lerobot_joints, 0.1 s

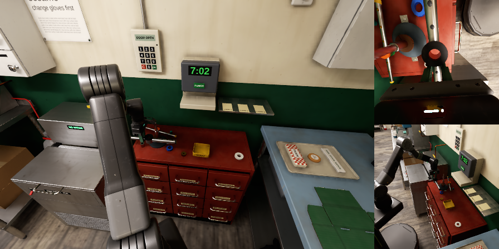R joints 11 54 69 0 56 -63, 632 -172 110, 0 0 -100, -79 62 0, 21. Torso joints 482. Base. Camera -93 -45 756, 68 -40 -62, -51 -86 0
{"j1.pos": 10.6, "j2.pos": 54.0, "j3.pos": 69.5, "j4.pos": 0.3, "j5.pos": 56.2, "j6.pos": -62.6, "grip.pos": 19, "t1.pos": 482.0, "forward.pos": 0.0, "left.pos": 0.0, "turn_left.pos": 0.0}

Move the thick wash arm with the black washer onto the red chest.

{"j1.pos": 10.1, "j2.pos": 58.2, "j3.pos": 71.3, "j4.pos": 0.0, "j5.pos": 50.4, "j6.pos": -62.0, "grip.pos": 1, "t1.pos": 482.1, "forward.pos": -0.2, "left.pos": 0.1, "turn_left.pos": 0.0}
